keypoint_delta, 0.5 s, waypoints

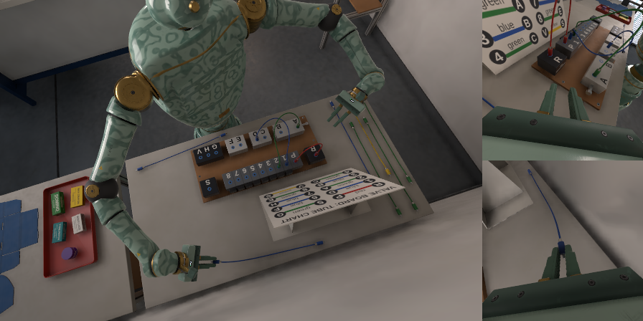R -171 902 -79, 67 74 -4, -7 1 -100, 12. L 328 884 472, -62 57 -54, -66 -1 75, 24. Base. Camera 1801, -7 94 33, 100 7 0

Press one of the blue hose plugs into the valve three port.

R501500501499499489500499510 L501501501499499499499499499 B478449499
